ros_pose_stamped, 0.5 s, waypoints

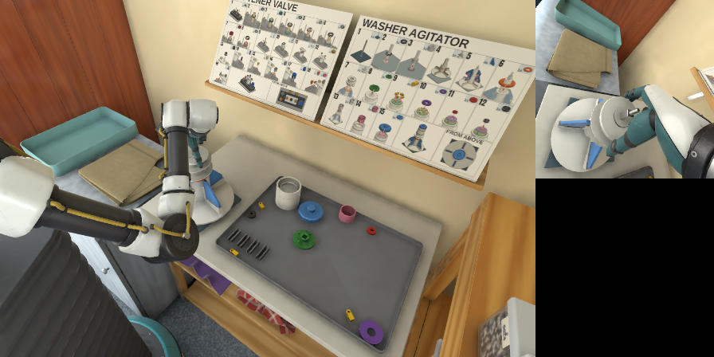R 482 -319 230, 1 0 -100, 84 55 1, 96, tips 16 -11 123, 23 106 124, 7 106 125, -10 41 64, -22 39 57. Base. Camera -237 -586 820, 73 3 -68, 8 -100 3
pose: {position: {x: 0.4823, y: -0.3188, z: 0.2300}, orientation: {x: 0.476, y: 0.879, z: 0.002, w: 0.002}}
gripper: {position: 0.0960}
thumb: {thumb_x: 0.0156, thumb_y: -0.0112, thumb_z: 0.1233}
index: {index_x: 0.0235, index_y: 0.1056, index_z: 0.1243}
middle: {middle_x: 0.0067, middle_y: 0.1061, middle_z: 0.1253}
ring: {ring_x: -0.0098, ring_y: 0.0408, ring_z: 0.0637}
little: {little_x: -0.0216, little_y: 0.0390, little_z: 0.0570}
base: {forward: 0.0000, left: 0.0000, turn_left: 0.000}

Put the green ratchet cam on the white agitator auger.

pose: {position: {x: 0.4824, y: -0.3195, z: 0.3032}, orientation: {x: 0.476, y: 0.879, z: 0.002, w: 0.002}}
thumb: {thumb_x: 0.0155, thumb_y: -0.0114, thumb_z: 0.1238}
index: {index_x: 0.0233, index_y: 0.1064, index_z: 0.1240}
middle: {middle_x: 0.0066, middle_y: 0.1063, middle_z: 0.1253}
ring: {ring_x: -0.0098, ring_y: 0.0408, ring_z: 0.0657}
little: {little_x: -0.0215, little_y: 0.0390, little_z: 0.0594}
base: {forward: -0.0001, left: 0.0001, turn_left: 0.000}
